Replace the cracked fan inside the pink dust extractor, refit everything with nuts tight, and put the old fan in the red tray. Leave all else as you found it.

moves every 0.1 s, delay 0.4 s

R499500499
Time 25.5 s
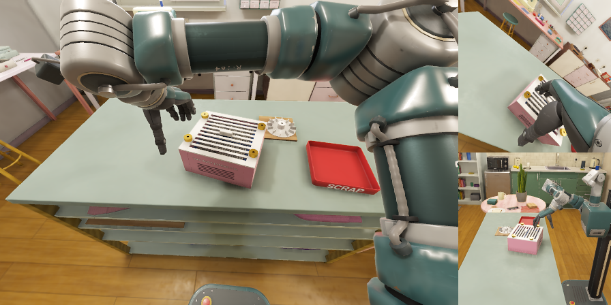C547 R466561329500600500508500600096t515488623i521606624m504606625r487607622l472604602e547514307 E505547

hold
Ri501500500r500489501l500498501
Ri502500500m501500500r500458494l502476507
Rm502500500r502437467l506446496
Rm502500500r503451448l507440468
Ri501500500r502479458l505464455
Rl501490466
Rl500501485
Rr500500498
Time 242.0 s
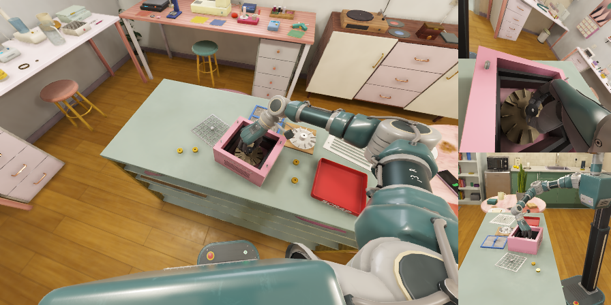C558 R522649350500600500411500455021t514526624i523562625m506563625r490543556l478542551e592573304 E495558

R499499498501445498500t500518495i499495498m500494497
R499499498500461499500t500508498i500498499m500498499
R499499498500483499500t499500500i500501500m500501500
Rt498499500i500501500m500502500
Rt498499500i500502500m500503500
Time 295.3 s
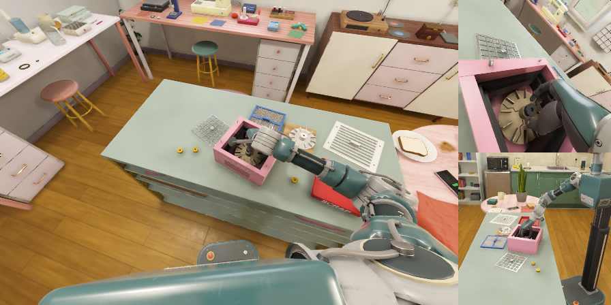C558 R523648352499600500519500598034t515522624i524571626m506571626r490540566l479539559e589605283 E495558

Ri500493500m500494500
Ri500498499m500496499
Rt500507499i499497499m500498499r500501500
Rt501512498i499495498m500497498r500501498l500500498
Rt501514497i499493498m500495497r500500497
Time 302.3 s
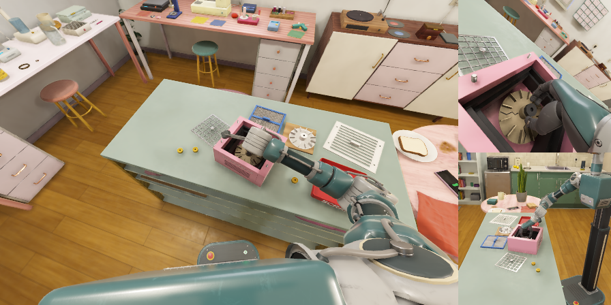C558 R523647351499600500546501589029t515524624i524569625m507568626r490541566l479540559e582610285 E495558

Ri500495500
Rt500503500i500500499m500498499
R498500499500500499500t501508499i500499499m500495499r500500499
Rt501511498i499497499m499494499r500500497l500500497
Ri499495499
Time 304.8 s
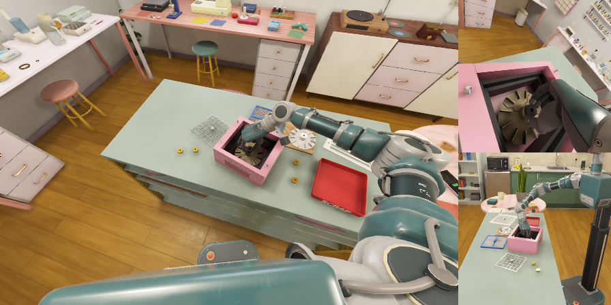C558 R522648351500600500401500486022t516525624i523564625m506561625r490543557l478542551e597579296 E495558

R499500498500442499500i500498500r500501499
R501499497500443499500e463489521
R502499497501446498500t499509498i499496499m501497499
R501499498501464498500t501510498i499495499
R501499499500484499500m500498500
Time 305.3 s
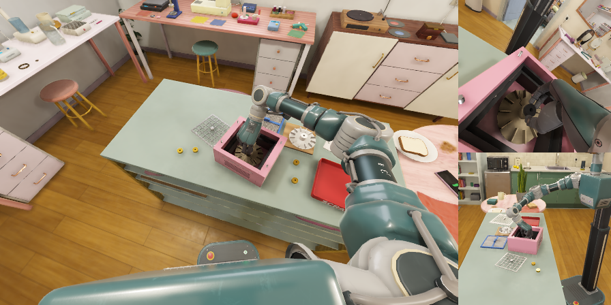C558 R522647350499600500471500404021t513526624i524564625m506560624r490543556l478542551e573578314 E495558

R502498500m500499500
R502497500t503509498
R502496500
hold
hold
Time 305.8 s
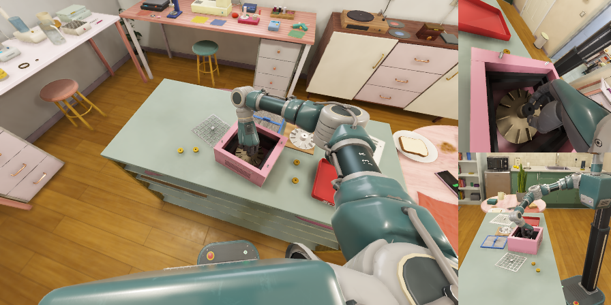C558 R522647350499600499525500403019t511527624i523564626m506558624r490543556l478542551e566575318 E495558

Rt504508499i499493498m500498500
R501499500i500496499m500497500r500499501l500499501
hold
R501501500t503506498i500497499m499496498
hold
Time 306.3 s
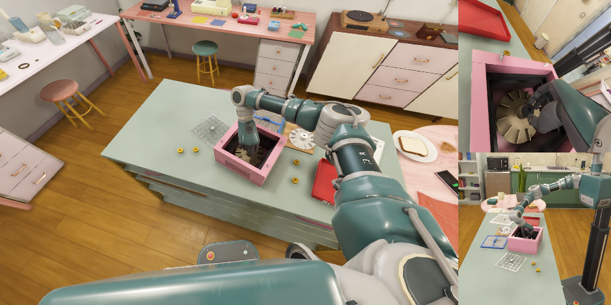C558 R522645350499600499525500403013t512532623i523561625m507558625r490543556l478542551e566575318 E495558

Rm500496498r499501499
Rt503502499i500502500m500501499r500500501l501500501
Rt502494501i500509501m501509500r500499504l500500503
Rt502489501i501514501m500515500r500498508l501498507
Rt501488501i501513501m500513501
Rt501488502r500499505
Rr500500502l500500502
Rt500499500m500501500r500500501
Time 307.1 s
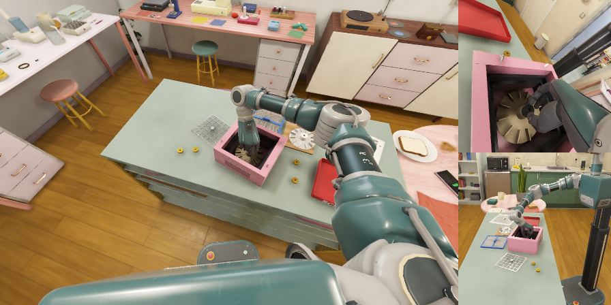C558 R523645350499600499525499403022t514529623i524567625m506566625r490541561l478540555e566575318 E495558

hold
hold
Rt500501500
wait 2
R499496499
R499493499500501500500
R499493499500505500500
R499496499500511500500
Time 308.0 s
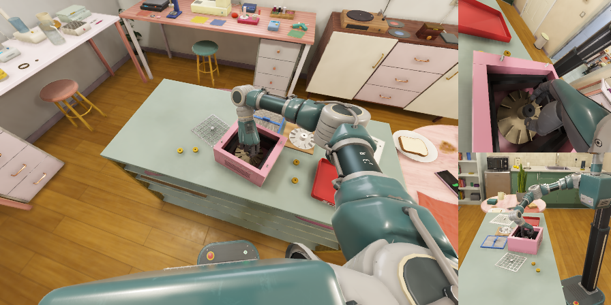C558 R523646350500600500524500403039t515520624i524574625m506574625r490540566l479539560e566575318 E495558

R499498499500520500500
R499498499500528500500e513502494
R499498498500530500500
R499499498500526500500
R499500499500515500500
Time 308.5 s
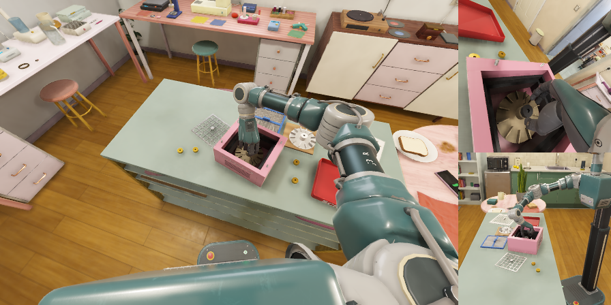C558 R523643350500600500508500400039t515520624i524574625m506574625r490540566l479539560e568575317 E495558

hold
R499499499
hold
R500500499
R500503499
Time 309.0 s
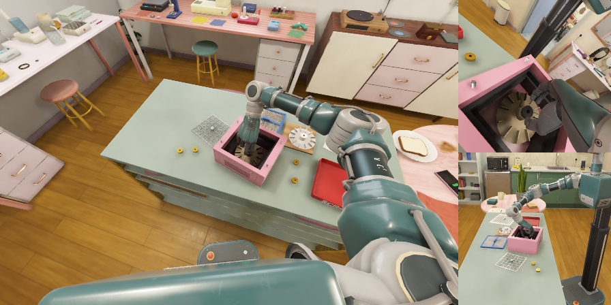C558 R522643350500600500472500404039t515520624i524574625m506574625r490540566l479539560e574576314 E495558

R500506499
R500507499
R499507499
R499505499
R499503499
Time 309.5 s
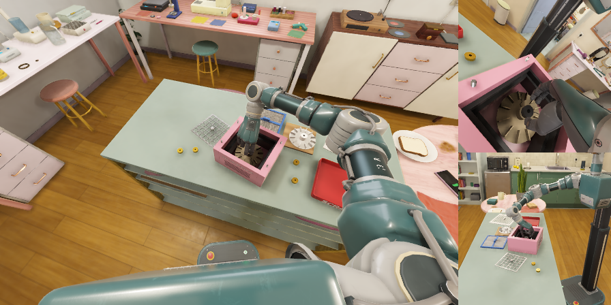C558 R523645350500600500472500404039t515520624i524574625m506574625r490540566l479539560e574577314 E495558

hold
hold
Rt500503500i500498500m500497500
Rt500505500i500495500m500495500
Rt500505500m500495500
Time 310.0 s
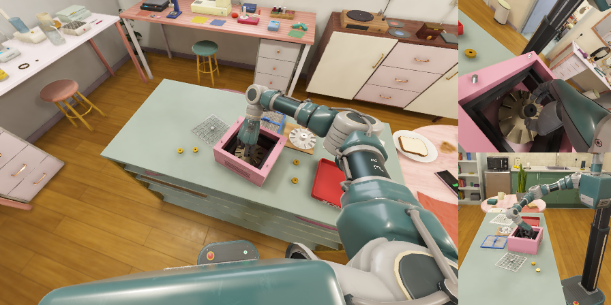C558 R523647350500600500473500404039t515520624i524574625m506574625r490540566l479539560e573578314 E495558

Rt500504500i500496500m500495500
Rt500499500i500496500m500495500
Ri500496500m500495500
Ri500496500m500495500
Ri500495500m500495500
Ri500495500m500498500
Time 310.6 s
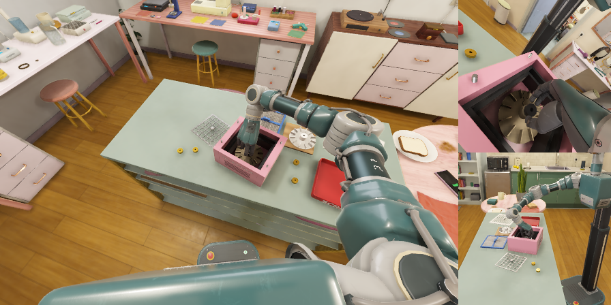C558 R523647350500600500473500404030t515524625i524569625m506568625r490540566l479539560e573578314 E495558

Ri500495500m500501500
Rt500504499i499499499m500498499
Rt500509499i499498499m500495499r500500498l500500498
Rt500507499m500496499r500500497
Rt500507499i499497499m500496498r500500497l501500497
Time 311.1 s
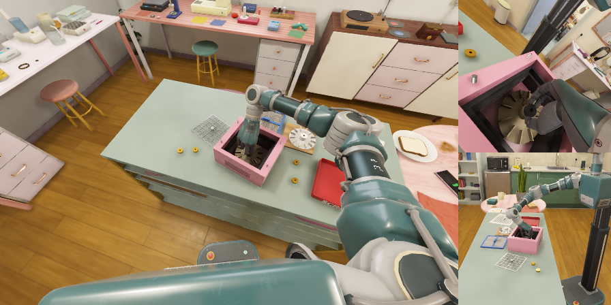C558 R523647350500600500473500404025t515522625i525562626m506562626r490540566l479539560e573578314 E495558

Ri499496499r500500497
Rm500495498r500500497l501501498
Rr500500497l500500498
Rt501507498r500500497l500500498
Rt501508498l500500498
R499499499500498500500r500501498l500501498
